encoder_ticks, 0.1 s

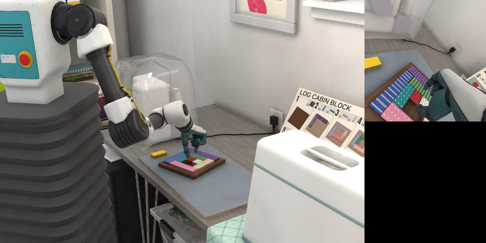R joints -19 24 101 5 -47 30, 349 -382 69, 1 0 -100, 96 -30 1, 22, tips 15 21 124, 15 73 125, 6 44 74, -10 40 66, -22 39 59. Torso joints 448. Base. Camera -1312 -894 841, 89 29 -35, 29 -95 -5
1834,2322,3198,2106,1509,2389,22,15,21,124,15,73,125,6,44,74,-10,40,66,-22,39,59,448,0,0,2048

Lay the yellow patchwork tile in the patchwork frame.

1858,2305,3221,2223,1497,2165,22,15,21,124,15,73,125,7,44,74,-10,40,66,-21,39,59,448,0,0,2048
